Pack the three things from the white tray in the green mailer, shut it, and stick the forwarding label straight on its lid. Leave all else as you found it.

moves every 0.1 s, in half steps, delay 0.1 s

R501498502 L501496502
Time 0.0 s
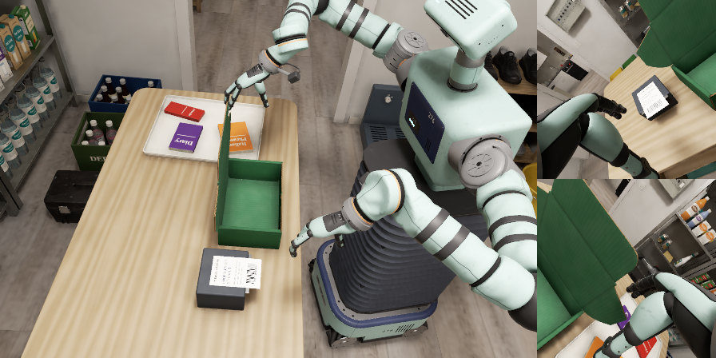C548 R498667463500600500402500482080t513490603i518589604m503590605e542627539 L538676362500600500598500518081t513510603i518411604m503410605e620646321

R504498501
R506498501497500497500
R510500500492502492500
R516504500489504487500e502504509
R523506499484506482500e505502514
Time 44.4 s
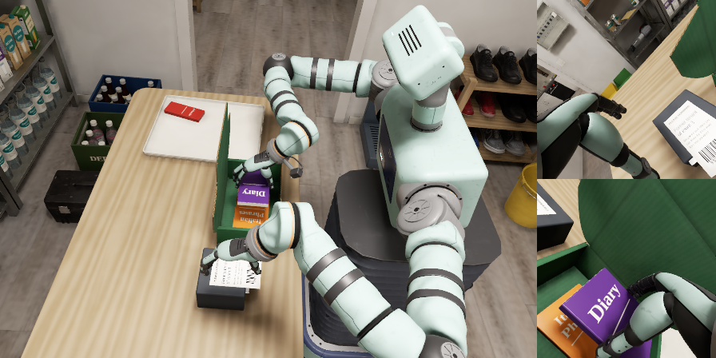C548 R505704425500600500400500503075t512495605i518583606m504583605e519662499 L496681349500600500600500498081t513510603i518411604m503410605e569643293

hold
R502514502
R502534502
R502552502
R502564502
R502558502
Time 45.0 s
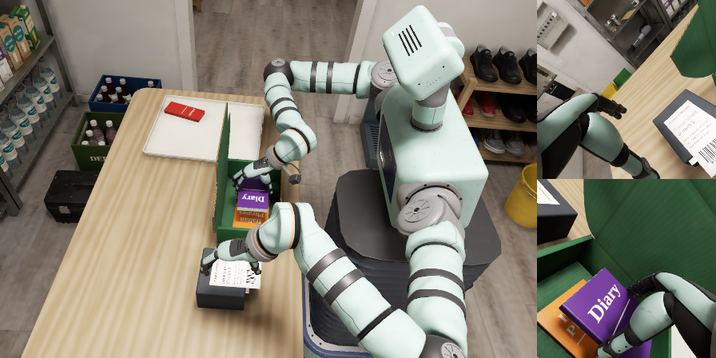C548 R505711425500600500400500503075t512495605i518583606m504583605e520668499 L496681349500600500600500498081t513510603i518411604m503410605e569643293

R502544502t501523502i498484502
R504532502
R504522500
R502510500
R502500502500500502500
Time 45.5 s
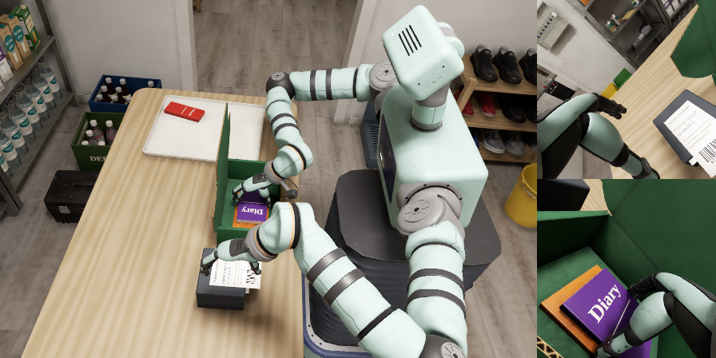C548 R505723425500600500400500503075t513495605i517583606m503583605e522678499 L496681349500600500600500498081t513510603i518411604m503410605e569643293

hold
hold
Rt500517502i500488501m501493500
Rt500506501i500496501m500498500
Rt500499500i500501500m500501500
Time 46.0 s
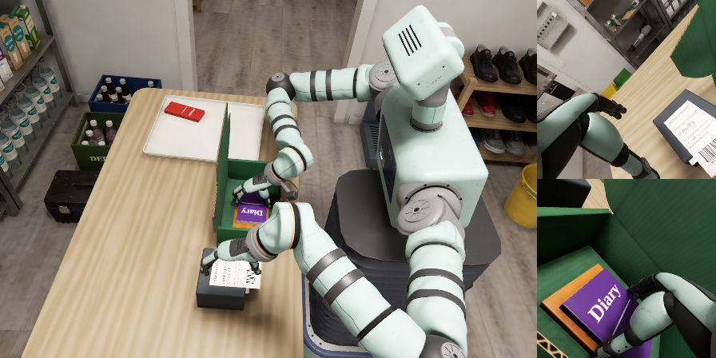C548 R505724425500600500400500503075t513494605i517583606m503583605e522678499 L496681349500600500600500498081t513510603i518411604m503410605e569643293

Rt500499500i500502500m500502500
Rt500499500i500502500m500502500
Rt500499500m500503500
Rt500497499i500503499m500504500
hold
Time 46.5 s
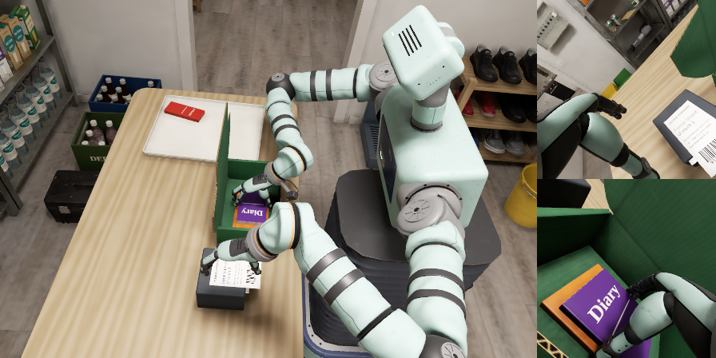C548 R505724425500600500400500503080t513491604i517586605m503586605e522678499 L496681349500600500600500498081t513510603i518411604m503410605e569643293

hold
Rm500502500
R502494502
R502476502i501502500
R502452502
R502426502
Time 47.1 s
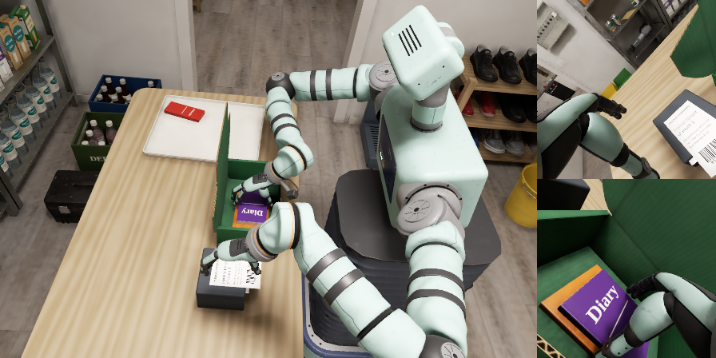C548 R505722425500600500400500503080t512489603i517588605m503589605e522677499 L496681349500600500600500498081t513510603i518411604m503410605e569643293

R504408510500502500500e488438504
R505424542498510502500
R508452580498520502500
R509476604498526504500
R509490612498528504500e539480589
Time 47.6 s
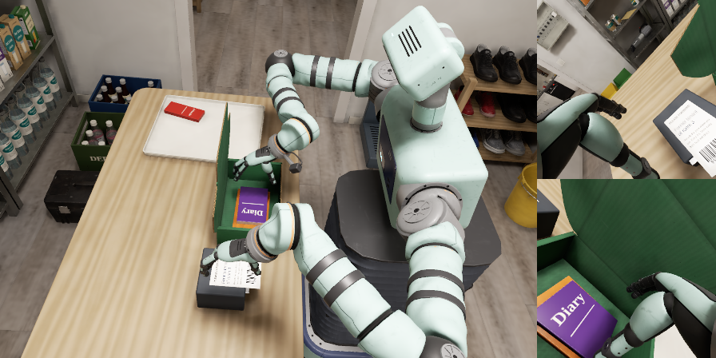C548 R506704434499600499401499510080t512489603i518589604m503589605e521661507 L496681349500600500600500498081t513510603i518411604m503410605e569643293

R509496612498530504500e547490591
R511498612498530504500
R511498612498528504500
R507498612498528504500
R501498612498532504500
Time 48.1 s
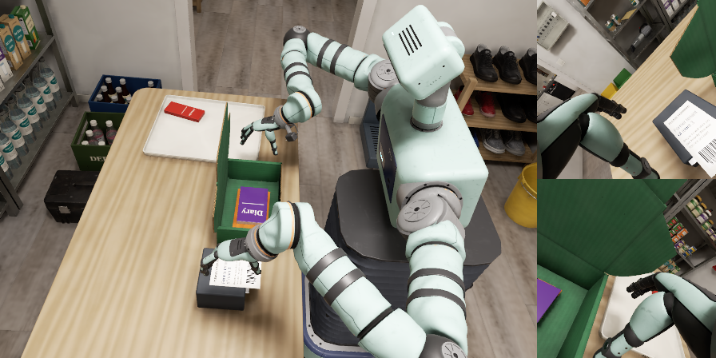C548 R508702464493600496407495536080t512489603i518589604m503589605e536656532 L496681349500600500600500498081t513510603i518411604m503410605e569643293

R493500606498534504500
R477502589498536506500
R462502575498538506500
R450504561496538506500
R443504548496538508500
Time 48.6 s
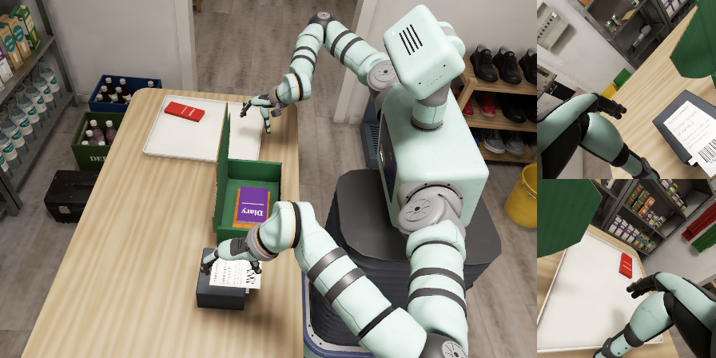C548 R503703491488599496424493564080t512489603i518589604m503589605e553652546 L496681350500600500600500498081t513510603i518411604m503410605e569643293

R439506542498538508500
R437506540498536506500
R437506538496536506500
R437506536496538508500
R437504536498538508500
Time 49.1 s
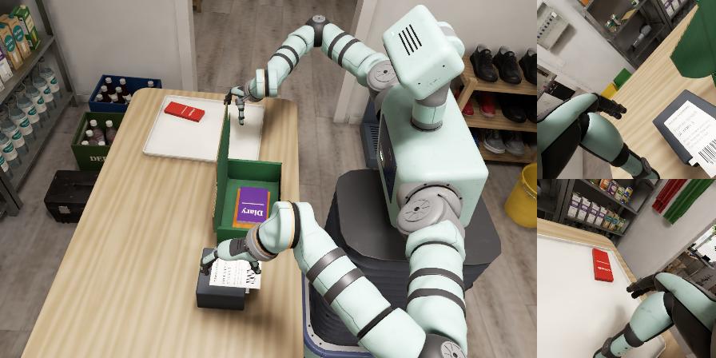C548 R485705503482598497452493587080t512489603i518589604m503589605e548655544 L496681350500600500600500498081t513510603i518411604m503410605e569643293

R439506532498534508500
R451508517498524504500e461454463
R470504515498518504500e463394455
R477496519498516506500e471392451
R477494521500516504500e475434455
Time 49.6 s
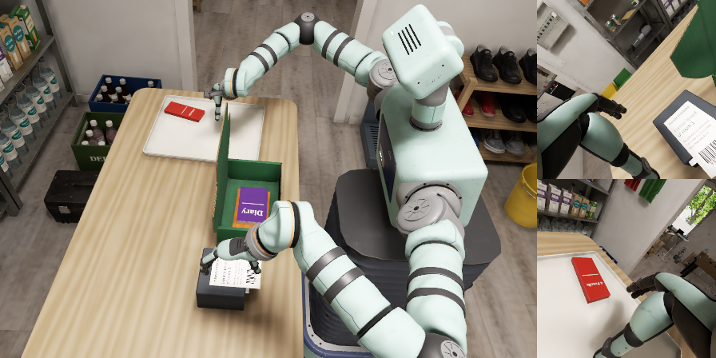C548 R470708511477597500478494597080t512489603i518589604m503589605e539645535 L496681350500600500600500498081t513510603i518411604m503410605e569643293

R475496523500516502500e477464461
R461502529498524504500e469492459
R445504534496532506500
R437504536496536506500
R437506538496538506500
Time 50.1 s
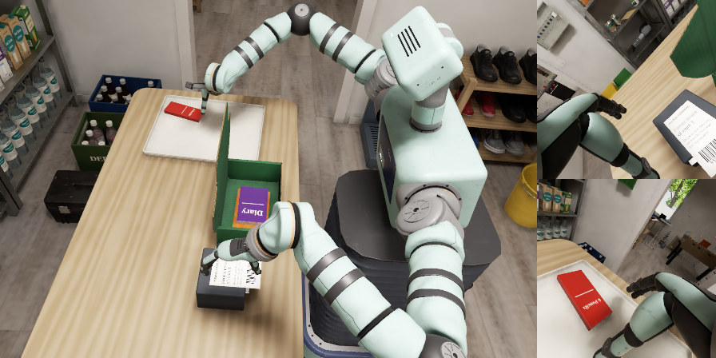C548 R458709519473596504503497600080t512489603i518589604m503589605e530639521 L496681349500600500600500498081t513510603i518411604m503410605e569644293

R439510538498536506500
R443516536498534506500
R465528523498522506500
R490538510500510504500
R502526502
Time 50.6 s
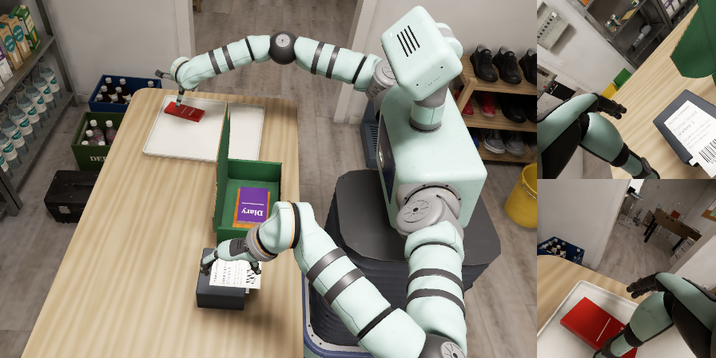C548 R443714527471595509531500595080t512489603i518589604m503589605e521653507 L495681349500600500600500498081t513510603i518411604m503410605e569643293

hold
hold
hold
hold
hold
hold
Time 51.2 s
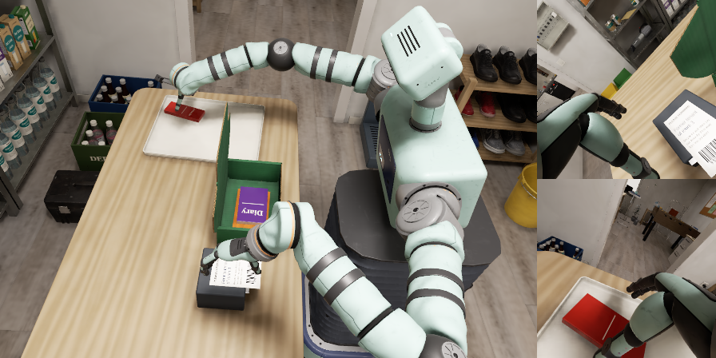C548 R443716527470595510531500595080t512489603i518589604m503589605e521654507 L496681349500600500600500498081t513510603i518411604m503410605e569643293

R506498500
hold
hold
hold
R504504500t500505501i500497501m500495500
R502512500
